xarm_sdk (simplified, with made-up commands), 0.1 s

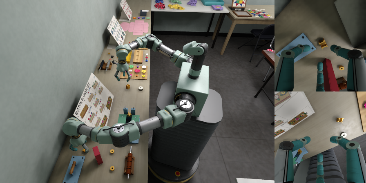R 521 -75 235, 0 1 -100, -71 -70 -1, 62, tips 0 -39 147, 34 19 146, -34 19 146. L 593 475 83, 0 0 -100, 17 -99 0, 63, tips 0 40 146, 34 -20 147, -34 -20 147. Base. Camera 112 828 1056, 22 -68 -70, -95 -31 0
right.set_servo_cartesian([520.9, -74.6, 234.8, -179.6, 0.1, -45.5])
right.set_gripper_position(372)
right.move_thumb(0.0, -38.9, 146.6)
right.move_index(34.0, 19.4, 146.3)
right.move_middle(-34.1, 19.4, 146.3)
left.set_servo_cartesian([593.2, 475.4, 82.7, 179.9, 0.2, 9.8])
left.set_gripper_position(378)
left.move_thumb(0.0, 40.1, 146.3)
left.move_index(34.1, -19.7, 146.5)
left.move_middle(-34.1, -19.6, 146.5)
base.move(0.0, 0.0, 0.0)

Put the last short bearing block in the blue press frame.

right.set_servo_cartesian([521.0, -74.6, 234.7, -179.6, 0.1, -45.5])
right.set_gripper_position(371)
right.move_index(34.1, 20.1, 145.9)
right.move_middle(-34.7, 20.1, 146.4)
left.set_servo_cartesian([593.5, 474.8, 63.3, 179.8, -0.1, 9.8])
left.set_gripper_position(381)
left.move_thumb(0.0, 40.3, 146.3)
left.move_index(34.9, -20.3, 146.1)
left.move_middle(-34.9, -20.3, 146.1)
base.move(0.0, 0.1, 0.0)
